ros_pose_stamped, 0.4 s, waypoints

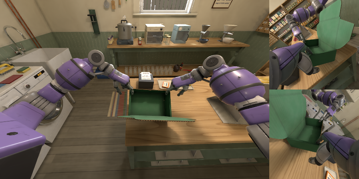R 570 -60 1004, 9 6 -99, -25 97 3, 31, tips 15 21 124, 15 91 125, 6 43 69, -10 41 61. L 460 212 1021, 0 -9 -100, -23 97 -9, 28, tips 16 -25 125, 15 -91 124, 7 -43 69, -10 -41 61. Base. Head 20 42. Camera 138 30 1379, 69 26 -67, 35 -94 0
right_pose: {position: {x: 0.5696, y: -0.0603, z: 1.0039}, orientation: {x: -0.123, y: 0.991, z: 0.023, w: 0.050}}
right_gripper: {position: 0.0309}
right_thumb: {thumb_x: 0.0150, thumb_y: 0.0214, thumb_z: 0.1243}
right_index: {index_x: 0.0154, index_y: 0.0911, index_z: 0.1248}
right_middle: {middle_x: 0.0064, middle_y: 0.0434, middle_z: 0.0687}
right_ring: {ring_x: -0.0104, ring_y: 0.0407, ring_z: 0.0611}
left_pose: {position: {x: 0.4604, y: 0.2123, z: 1.0214}, orientation: {x: 0.114, y: -0.992, z: 0.045, w: 0.004}}
left_gripper: {position: 0.0276}
left_thumb: {thumb_x: 0.0155, thumb_y: -0.0247, thumb_z: 0.1245}
left_index: {index_x: 0.0147, index_y: -0.0913, index_z: 0.1245}
left_middle: {middle_x: 0.0065, middle_y: -0.0432, middle_z: 0.0686}
left_ring: {ring_x: -0.0097, ring_y: -0.0409, ring_z: 0.0614}
base: {forward: 0.0000, left: 0.0000, turn_left: 0.000}
head: {pan: 0.356, tilt: 0.738}

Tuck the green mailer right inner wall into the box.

right_pose: {position: {x: 0.5718, y: -0.0660, z: 1.0113}, orientation: {x: -0.100, y: 0.994, z: 0.005, w: 0.046}}
right_gripper: {position: 0.0271}
right_thumb: {thumb_x: 0.0150, thumb_y: 0.0169, thumb_z: 0.1240}
right_index: {index_x: 0.0147, index_y: 0.0800, index_z: 0.1249}
right_middle: {middle_x: 0.0064, middle_y: 0.0437, middle_z: 0.0731}
right_ring: {ring_x: -0.0104, ring_y: 0.0401, ring_z: 0.0655}
left_pose: {position: {x: 0.4582, y: 0.2321, z: 1.0347}, orientation: {x: 0.098, y: -0.994, z: 0.045, w: 0.029}}
left_gripper: {position: 0.0183}
left_thumb: {thumb_x: 0.0155, thumb_y: -0.0219, thumb_z: 0.1244}
left_index: {index_x: 0.0158, index_y: -0.0774, index_z: 0.1248}
left_middle: {middle_x: 0.0065, middle_y: -0.0436, middle_z: 0.0736}
left_ring: {ring_x: -0.0097, ring_y: -0.0403, ring_z: 0.0661}
head: {pan: 0.357, tilt: 0.737}
